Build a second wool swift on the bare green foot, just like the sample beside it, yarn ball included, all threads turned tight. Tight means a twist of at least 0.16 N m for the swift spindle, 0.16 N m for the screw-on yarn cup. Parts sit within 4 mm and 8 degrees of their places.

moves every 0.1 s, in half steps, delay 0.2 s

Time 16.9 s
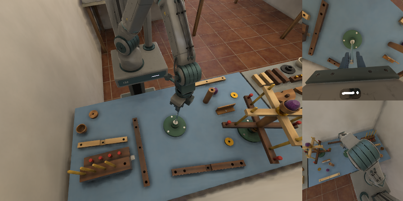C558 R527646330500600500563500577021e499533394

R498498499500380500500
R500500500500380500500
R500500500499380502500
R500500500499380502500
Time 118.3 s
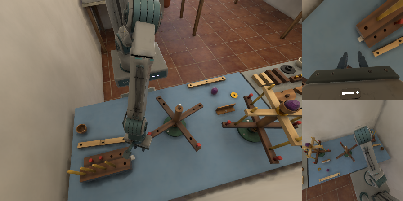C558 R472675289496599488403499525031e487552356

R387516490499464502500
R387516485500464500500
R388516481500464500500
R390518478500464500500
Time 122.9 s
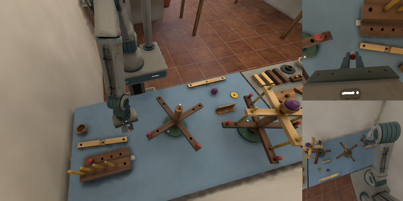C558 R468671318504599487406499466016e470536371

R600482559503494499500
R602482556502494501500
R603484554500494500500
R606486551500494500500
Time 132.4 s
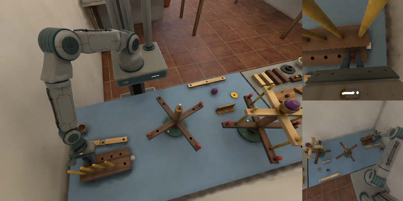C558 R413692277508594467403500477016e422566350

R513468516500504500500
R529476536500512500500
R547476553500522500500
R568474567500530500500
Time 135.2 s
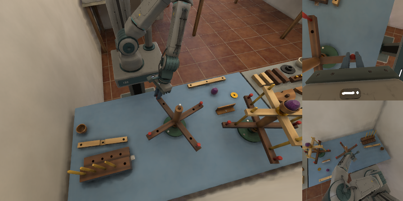C558 R501666362471594483449500586016e527549434

hold
R500500500
hold
hold
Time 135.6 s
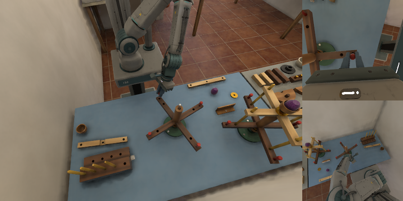C558 R503667365471594484449499586016e527549436

hold
hold
R498506499
R498514499498500499500
R498518499
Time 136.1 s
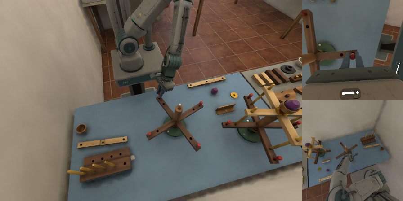C558 R503667365471594484449499586016e527549436

R498516499
R498514499
R500514500
R500510500
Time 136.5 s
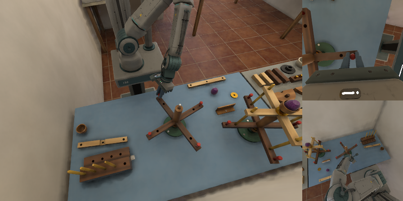C558 R503670365471594483449500586016e528550433

hold
hold
hold
R500500500500500500512
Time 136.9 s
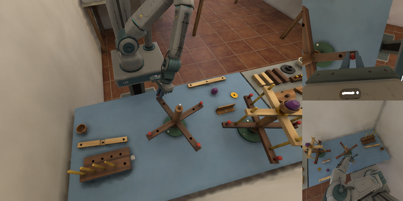C558 R503672365471594483449500586016e529551432

hold
hold
hold
R500490500
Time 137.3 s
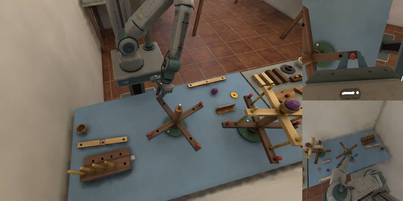C558 R503672365471594483449500586028e529551432

R500472500
R495466497
R488474490
R473488472501502498500
R455500451503504495500
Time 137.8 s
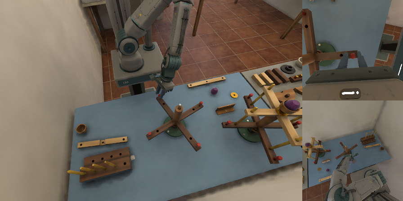C558 R503668364472594483449500586028e527549435

R438508435507508490500
R426512427507510486500
R420516425507512483513
R415518429508512481500
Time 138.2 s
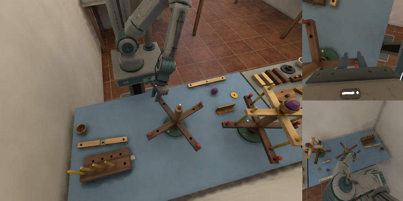C558 R493668354475596487452499588028e522543413

R411522432508512481500e425494359
R409524435508512481500
R408526439508512481500
R407528445508514481500
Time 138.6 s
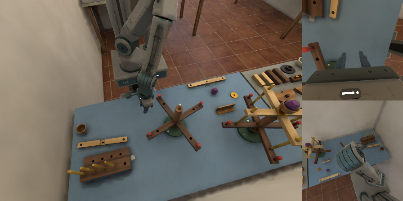C558 R478671342486599494459500591041e510541391

R404530449506514480500
R403532450506512480500
R402532452506512480500e415546410
R403532455506512480500e417552419
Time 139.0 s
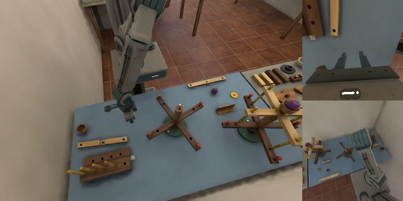C558 R460677331499600500467500594041e494545367

R403530455503514481500e414556427
R402528452503514481500
R402528452503514481500
R404528449503512481500
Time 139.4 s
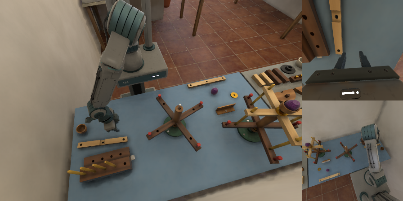C558 R440684321513599504476500597041e477556350

R413526450503512481500
R425522450502510482500
R442520457502508487500
R457520467500506493500
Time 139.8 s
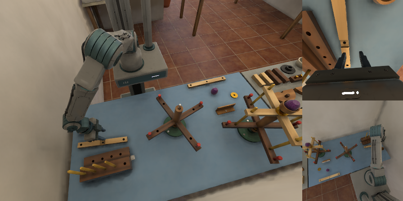C558 R421689311527596505484500599041e458569339

R476516479
R488508490
R497502498498500499500
R500500500
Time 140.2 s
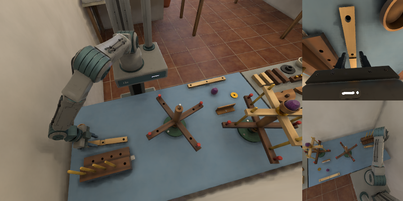C558 R412694304534594504489500599041e447578336

hold
hold
hold
R499512502
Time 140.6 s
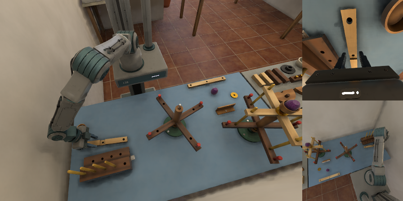C558 R412694304534594504489500599041e446578336

R497526501e501522491
R498536499
R498532499500502500500
R499520502
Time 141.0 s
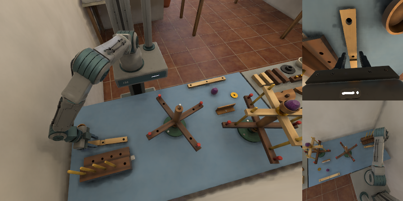C558 R411697304534594504489500599041e446582334

hold
hold
R500500500500500500460
hold
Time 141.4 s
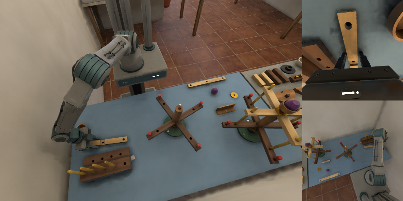C558 R411701304534594503490500599041e446584334

R500500500
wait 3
R507490500
R519476503
R542462509500496500500
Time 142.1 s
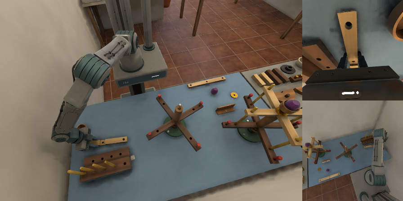C558 R411701304534594503490500599029e446583334

R565454514500494500500
R587448521500490500500
R595442527502486501500
R597438531501484498500e574432537
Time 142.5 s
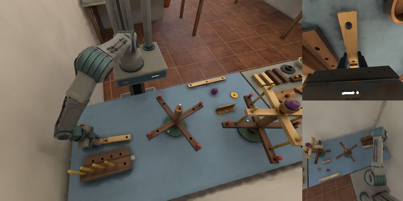C558 R421693306534594504487501599029e455573337

R596438532501484498500
R594438536501486498500
R594438538500486500500
R593438540501484498500
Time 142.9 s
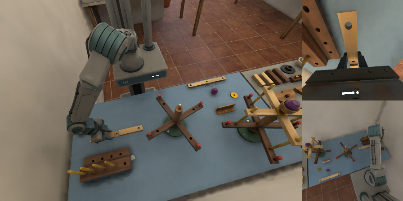C558 R440681312533594508476500597029e469559346

R592436539501484498500
R590436538503484499500
R590434538500486500500
R593436537500484500500e538450580
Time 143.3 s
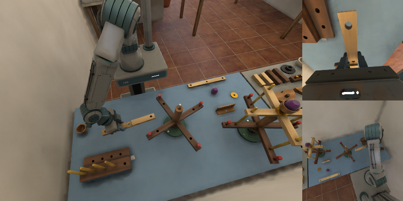C558 R459668319532594511466501594029e479545360

R594434536501484498500
R594436531503484499500
R595436527501486498500
R595436520501488498500
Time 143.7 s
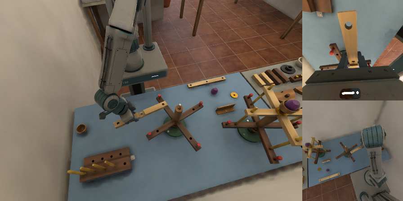C558 R478655327530594515456500590029e485536377

R598436515501490498500
R599440510
R597446506
R580456502
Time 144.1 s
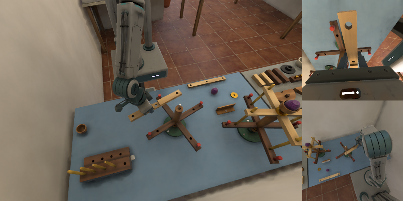C558 R497642331529594517449500586029e486530389

R563466499
R549476499e516500513
R540484498500498500500
R523492498
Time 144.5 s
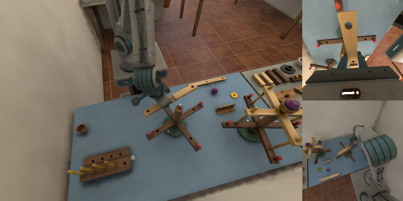C558 R513634331529594518449500586029e488529394

hold
hold
R500498500
hold
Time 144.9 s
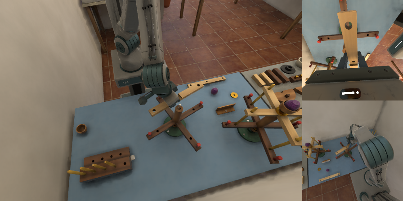C558 R517633331529594518448500586029e490529394

hold
hold
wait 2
R508504484
R515508469
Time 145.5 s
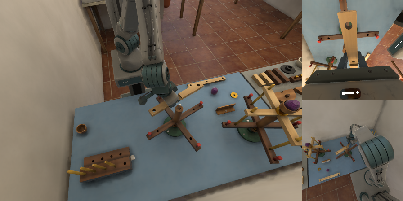C558 R517633331529594518448500586029e490529394

R517514468501502498500
R510518478
R502520489
R502518494
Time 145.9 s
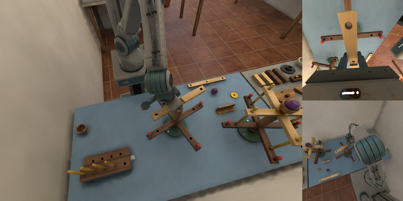C558 R519635325530594518449500586029e494533389

R501518496
hold
hold
R499498502
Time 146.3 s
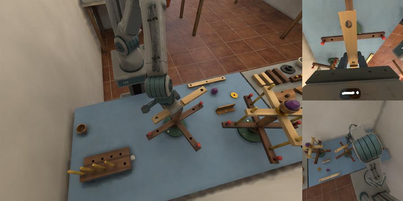C558 R520638325530594518449500586029e495534387

hold
R500506500
R500520500
R500530500
R500530500
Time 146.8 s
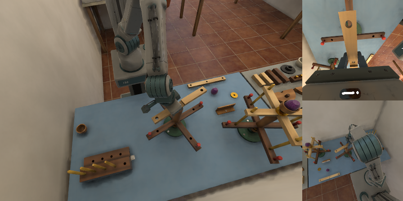C558 R520639325530594518449500586029e495534387

R499520502
R500510500
hold
hold
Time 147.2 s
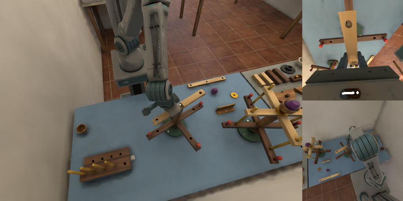C558 R520644325530594518449500586029e497536385

hold
R500498500500500500511
hold
hold
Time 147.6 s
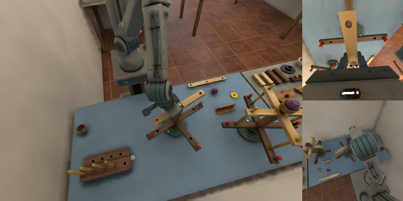C558 R520644325530594518449500586040e497536385

hold
R498498499
R499480502
R501460503500496500500
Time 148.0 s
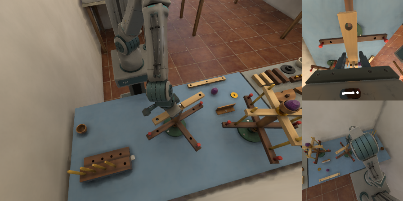C558 R520644325530594518449500586040e497536385

R503444514498482499500
R508442527500468500500
R519454544500460500500
R529470558499458502500
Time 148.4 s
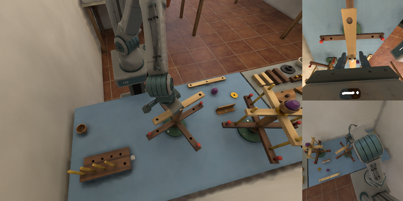C558 R520634327528594520440501580040e493532389

R534492565500458500500
R535504566502460501500
R537516563502460501500
R539522561500460500500
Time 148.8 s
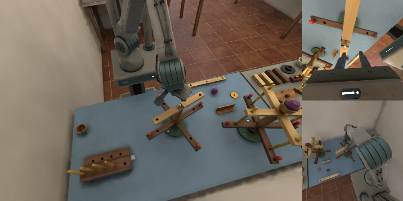C558 R526631338522594527422501562040e491530394

R538526559500458500500
R538530554500458500500
R540534553500458500500e532512509
R540534553500460500500
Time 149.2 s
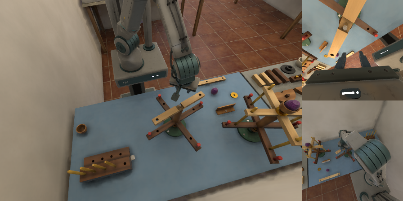C558 R534636351512594532406500534040e495530397

R540534553500460500500
R540536548500460500500
R540538545500460500500
R540538545500460500500
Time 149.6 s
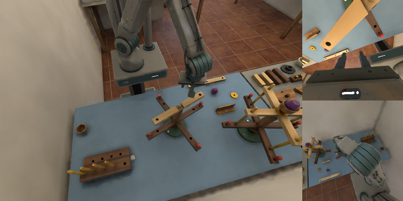C558 R541642361503594534400500509040e500532399

R541538546500460500500
R543538543500460500500
R543540543500460500500
R543538543500458500500
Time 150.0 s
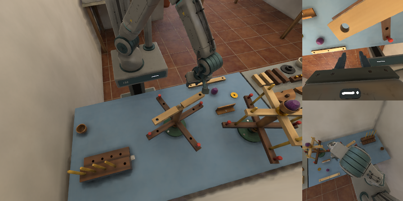C558 R550650370493594534402500481040e508536399

R543538543500458500500
R545538541500460500500
R545538541500460500500
R546536540498460499500
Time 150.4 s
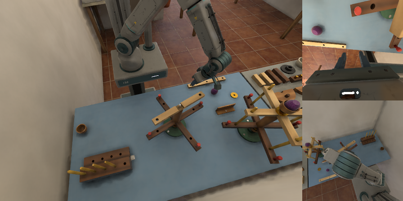C558 R558658378484594530412500453040e516542401

R546536543499460497500e545534523
R546536540500460500500
R547536541500458500500
R548536539500458500500
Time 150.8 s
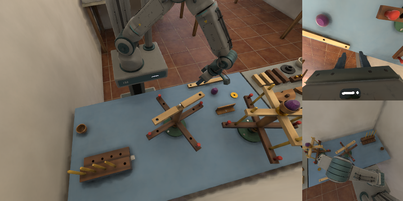C558 R569666388475594524431500428040e527550405

R547536541500460500500
R547534541500460500500
R547534541498460499500
R548534539499460497500
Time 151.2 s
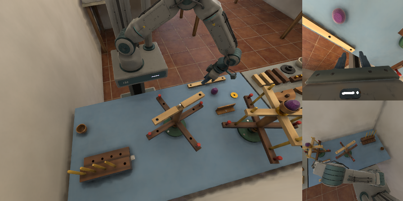C558 R579674396469594516454500411040e536559409

R550534540501460498500
R550534540500460500500
R550534540500458500500
R550534540498458499500
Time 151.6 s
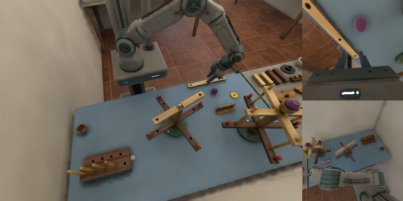C558 R587680403467594508477501403040e541565413

R547536538498460499500
R545540537498462499500
R536542529500466500500
R526540519500470500500
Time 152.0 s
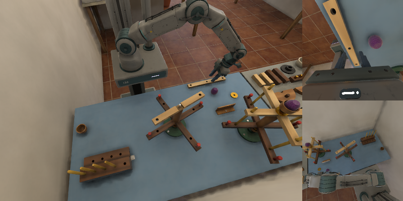C558 R598688412466594497509500400040e548579420

R512526510501482498500
hold
hold
hold
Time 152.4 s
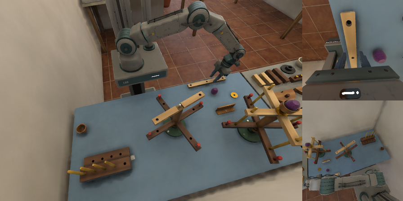C558 R602694415467594492523500403040e551585422

hold
R496512499
R491526499
R493536500499502502500
R498532499
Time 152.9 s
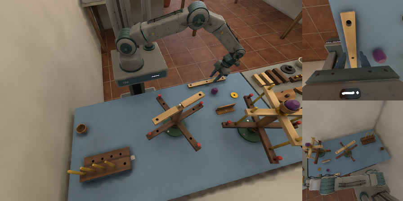C558 R601695415467594492523500403040e551586422

R500520500
hold
hold
R500500500500500500460
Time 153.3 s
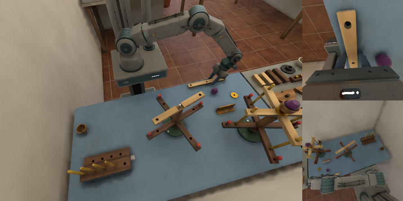C558 R600701414466594492522500402040e552589422

R500500500
hold
hold
hold
